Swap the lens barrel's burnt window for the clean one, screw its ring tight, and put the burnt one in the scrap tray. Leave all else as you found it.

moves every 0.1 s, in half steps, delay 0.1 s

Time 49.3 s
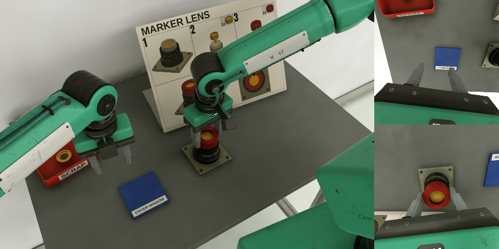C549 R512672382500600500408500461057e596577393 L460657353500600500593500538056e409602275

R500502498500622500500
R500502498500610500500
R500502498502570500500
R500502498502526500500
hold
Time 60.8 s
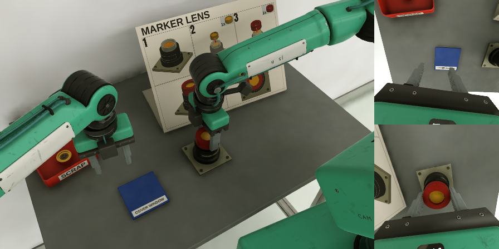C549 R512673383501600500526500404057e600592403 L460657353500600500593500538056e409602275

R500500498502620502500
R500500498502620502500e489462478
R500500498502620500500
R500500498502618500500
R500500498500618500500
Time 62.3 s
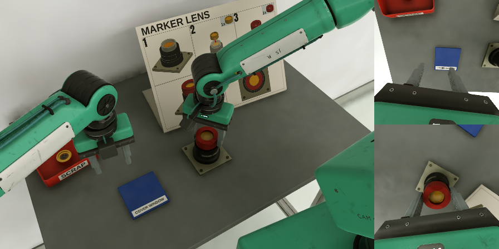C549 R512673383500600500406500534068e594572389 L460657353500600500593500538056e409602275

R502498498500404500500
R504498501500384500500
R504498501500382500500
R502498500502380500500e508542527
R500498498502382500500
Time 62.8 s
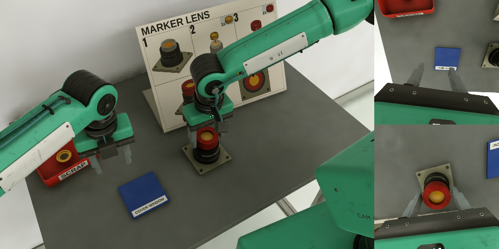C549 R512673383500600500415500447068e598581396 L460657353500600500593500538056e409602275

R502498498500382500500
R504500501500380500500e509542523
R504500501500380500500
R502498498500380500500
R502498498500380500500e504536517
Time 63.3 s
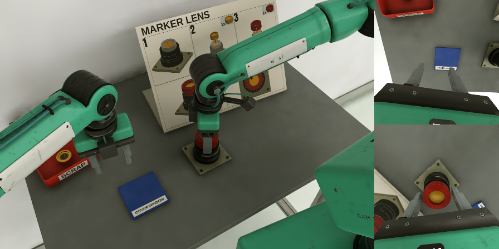C549 R512673383500600500509500400068e600591402 L460657353500600500593500538056e409602275

R502498498500380500500
R502500498500382500500
R502500500500380500500e500534512
R502498500500382500500
R502498498500382500500e499526508
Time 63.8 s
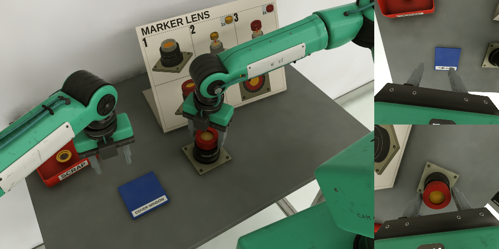C549 R512673383500600500597500475068e601602407 L460657353500600500593500538056e409602274

R504498499500382500500
R502498498500380500500
R502500498500380500500e497524506
R502500498502380500500
R504498501502380500500
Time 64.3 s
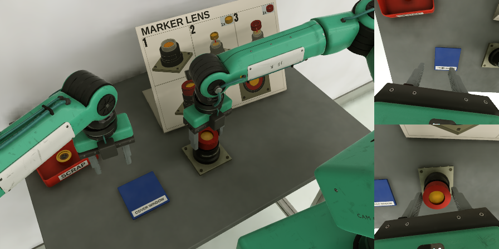C549 R512673383500600500574500567068e602607408 L460657353500600500593500538056e409602274

R502498498500388498500
R502498498500430498500
R502500498500472500460
R502498498500494500460
R504498501500510500460
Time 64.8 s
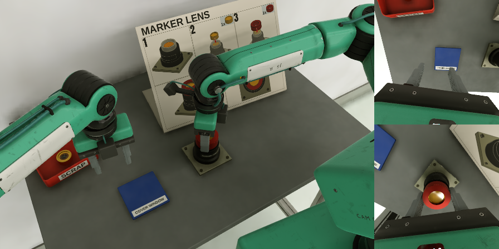C549 R512673382500600500517500599057e601611409 L460657353500600500593500538056e409602274

R504498501500552500490e500488498
R502498498500596500490
R502498498500616500490
R502498498500620500500e499476494
R502498498502620500500
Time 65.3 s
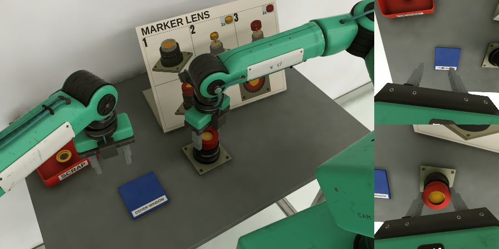C549 R512673383500600500577500564057e601608409 L460657353500600500593500538056e409601275

R502498498502620500500
R502498498502620500500e497476492
R502498498500620500500
R502498498500620500500e497470490
R502498498502620500500
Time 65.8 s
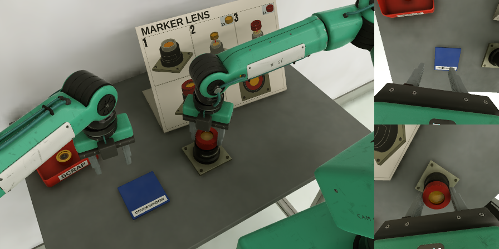C549 R512673383500600500587500450057e601600406 L460657353500600500593500538056e409602274

R502498498502620500500
R500498498502620500500
R500498498502620502500e492468485
R500498498502620502500
R500500498502620500500
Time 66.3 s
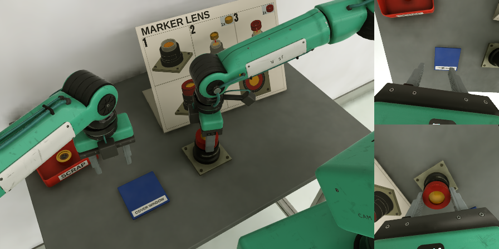C549 R512673383500600500493500400057e600591402 L460657353500600500593500538056e409602274

R500500498502620500500e489462480
R500500498502620500500
R500500498502616500500
R500500498502606500500e487466476
R500500498500590500500
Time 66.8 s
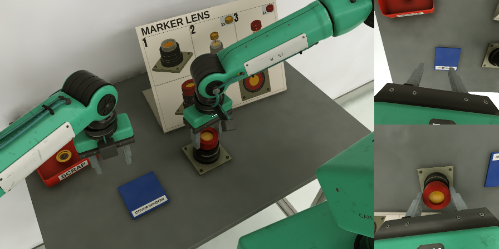C549 R512673383500600500409500459057e598581397 L460657353500600500593500538056e409602274

R500498498500568500500
R502498498500550500500
R502498498500534500500
R502498498500522500500
hold
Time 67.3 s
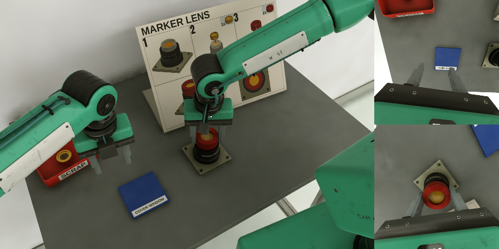C549 R512673383500600500400500500057e596577393 L460657353500600500593500538056e409602274

hold
R502498498500516500500
R502498498500528500500
R502498498500532500500
R502498498500532500500e488486486
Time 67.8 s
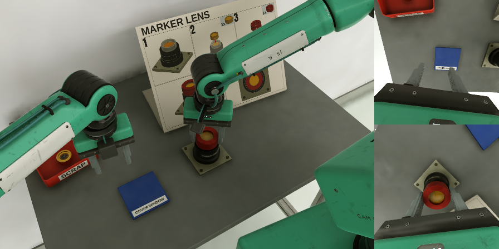C549 R512673383500600500401500516057e596576392 L460657353500600500593500538056e409602274

R502498498500522500500
hold
hold
R502498498500504500523
hold
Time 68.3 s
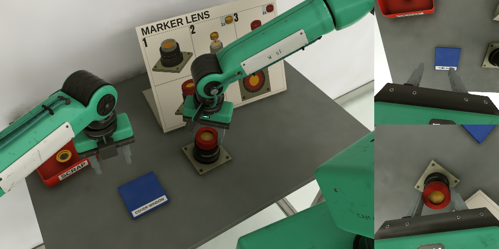C549 R512673383500600500403500524063e595574391 L460657353500600500593500538056e409602274

hold
hold
R502496500
R502478500
R504456499
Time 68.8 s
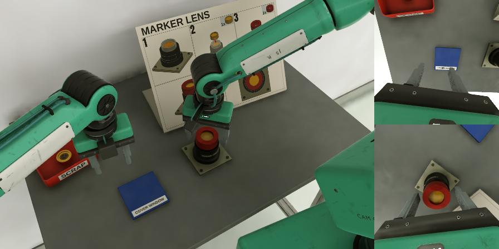C549 R512673383500600500403500525080e595574390 L460657353500600500593500538056e409602275

R517430494
R534420489
R559428482
R582448478
R593460473
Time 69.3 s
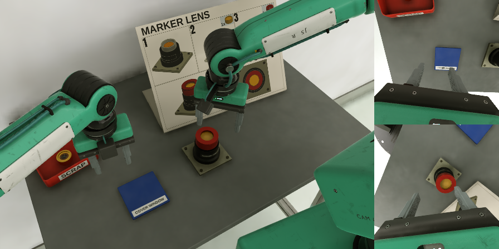C549 R521655380500600500403500526080e606566387 L460657353500600500593500538056e409602275

R591466475
R574474478
R551482483
R525492492
R510496497
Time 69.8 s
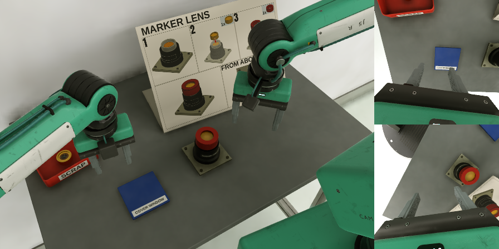C549 R539648375500600500403500526080e627561384 L460657353500600500593500538056e409602274

hold
hold
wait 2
R502500498
R500502498
hold
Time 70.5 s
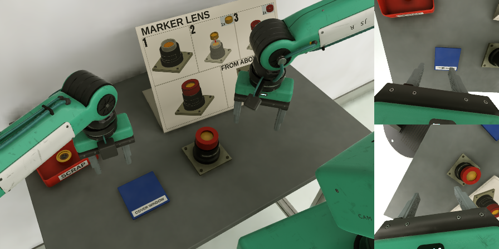C549 R540648375500600500403500526080e628561384 L460657353500600500593500538056e409602275

hold
hold
R504498499
hold
hold
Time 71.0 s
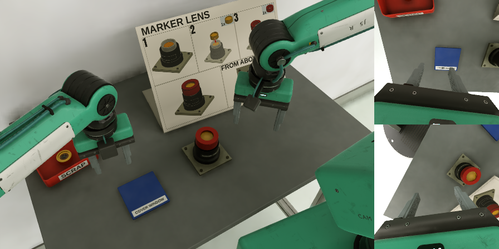C549 R539649375500600500403500526080e627561384 L460657353500600500593500538056e409602274

hold
hold
hold
hold
hold
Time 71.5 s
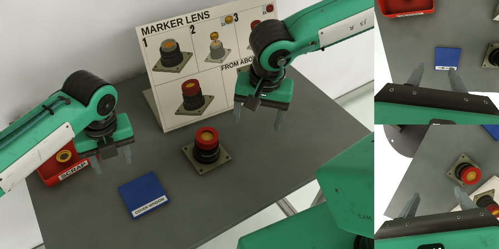C549 R539649375500600500403500526080e627561384 L460657353500600500593500538056e409602274

done
